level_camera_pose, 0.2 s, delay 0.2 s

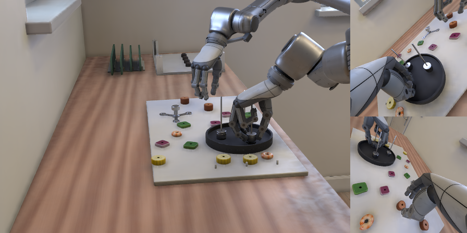R 89 407 1406, -1 100 0, -65 0 -76, 35, tips 14 25 134, 26 76 135, 7 76 135, -11 43 71. L 173 429 1105, 0 100 -1, 98 0 -18, 16, tips 16 -33 134, 26 -64 136, 6 -66 135, -11 -46 60. Base. Camera 473, -1 32 95, 100 3 0
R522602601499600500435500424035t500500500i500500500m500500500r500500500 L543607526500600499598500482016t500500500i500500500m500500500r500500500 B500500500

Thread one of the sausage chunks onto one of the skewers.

Ri500499500m501500500 L543608526501600499576499436001t500478493i497511496m500510496
